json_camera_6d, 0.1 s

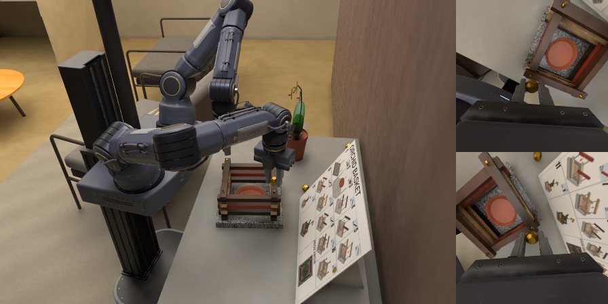R 139 86 1141, 6 80 60, 85 27 -45, 25. L -5 -10 1282, 6 80 60, 23 57 -79, 25. Base. Camera 937, -6 -80 -59
{"right": {"position": [0.139, 0.086, 1.141], "rotation": [0.524, -0.536, 0.662, 0.850, 0.271, -0.452], "gripper": 0.025}, "left": {"position": [-0.005, -0.010, 1.282], "rotation": [0.970, -0.185, 0.156, 0.235, 0.570, -0.787], "gripper": 0.025}, "base": [0.000, 0.000, 0.000]}

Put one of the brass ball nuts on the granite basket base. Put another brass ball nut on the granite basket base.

{"right": {"position": [0.140, 0.086, 1.141], "rotation": [0.524, -0.536, 0.662, 0.850, 0.271, -0.452], "gripper": 0.000}, "left": {"position": [-0.004, -0.011, 1.284], "rotation": [0.970, -0.185, 0.155, 0.235, 0.570, -0.787], "gripper": 0.000}, "base": [0.000, 0.000, 0.000]}
